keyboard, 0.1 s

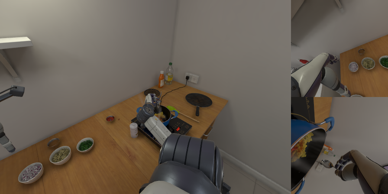R 85 453 649, 78 22 59, -59 -6 80, 2, tips 15 39 125, 24 55 125, 6 55 126, -11 43 57, -22 41 52. L -468 332 244, 0 100 0, 89 0 -45, 96, tips 15 12 123, 21 -106 124, 4 -106 125, -13 -107 122, -28 -104 102. Base. Head -63 33. Camera 1499, 0 55 84, 100 0 0

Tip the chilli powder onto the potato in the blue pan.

R> x2
